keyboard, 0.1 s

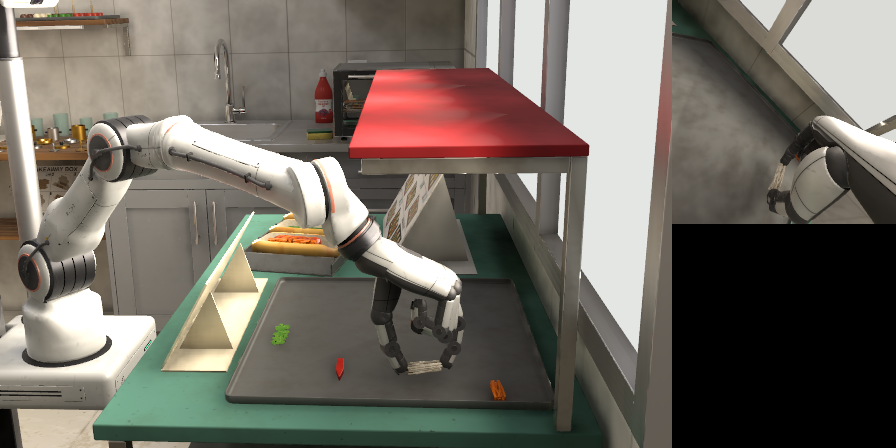R 114 495 1046, 6 99 -9, 99 -5 9, 28, tips 21 33 176, 22 100 177, 9 63 90, -14 58 81, -31 59 73. Base. Camera 540, -1 27 96, 100 2 0

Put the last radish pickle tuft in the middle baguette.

> a6 r3 w22 e1 x14
